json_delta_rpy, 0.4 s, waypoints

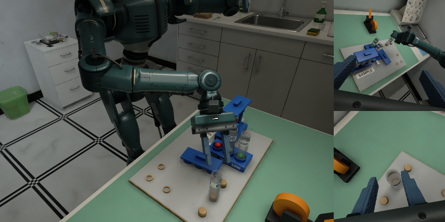R 636 -254 153, 54 -40 -74, -60 -80 0, 40. L 372 164 458, 54 -67 -52, -57 -74 36, 110. Base. Camera 840 -650 597, -58 59 -56, 71 70 -1

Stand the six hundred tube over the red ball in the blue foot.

{"right": {"position": {"x": 3.8, "y": -10.7, "z": -7.1}, "rotation": {"roll": -0.1, "pitch": 0.1, "yaw": -2.2}}, "left": {"position": {"x": -0.3, "y": 0.0, "z": 0.0}}, "base": {"forward": -0.1, "left": 0.0, "turn_left": 0.0}}
